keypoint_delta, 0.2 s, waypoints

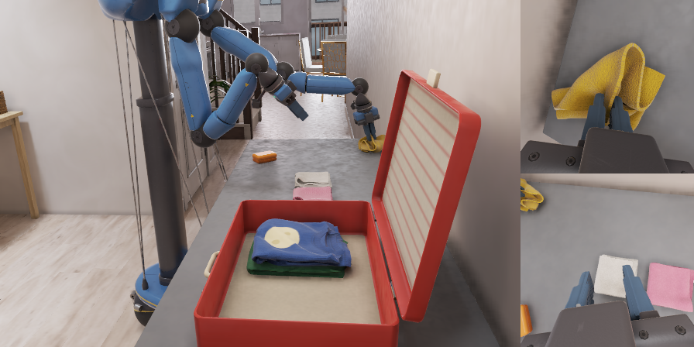R 122 324 1538, 63 77 15, 23 0 -97, 40. L 450 518 1930, 26 97 3, -96 26 -11, 11. Base. Camera 574, -1 32 95, 100 4 0

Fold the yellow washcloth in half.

R500500501500501498499501498 L500498500505498501495500499 B500501500
